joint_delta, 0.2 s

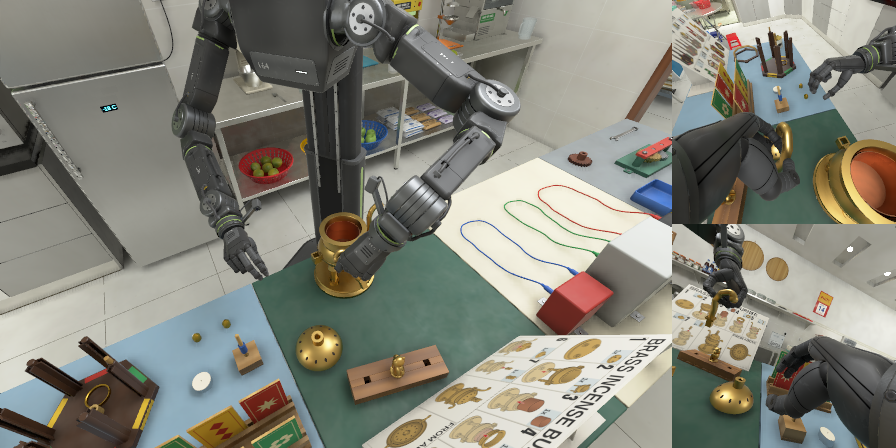R joints 36 10 -72 70 -19 4 78, 501 162 144, 15 69 -71, 61 50 61, 31, tips 13 18 104, 20 61 105, 5 61 105, -8 34 56, -18 32 50. L joints 16 66 -23 94 93 -70 -4, 434 350 214, -42 -31 -85, -88 38 29, 3, tips 16 -27 90, 16 -48 92, 6 -38 53, -9 -36 47, -18 -36 43. Torso joints 880. Base. Camera 798 533 705, -62 -37 -69, -48 87 -4

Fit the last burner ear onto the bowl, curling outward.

R499499501499500501499500t500500500i500500500m500500500r500500499l500500500 L528478458516572492552497t502488494i502512493m500500500r500500500l500500500 B500500500
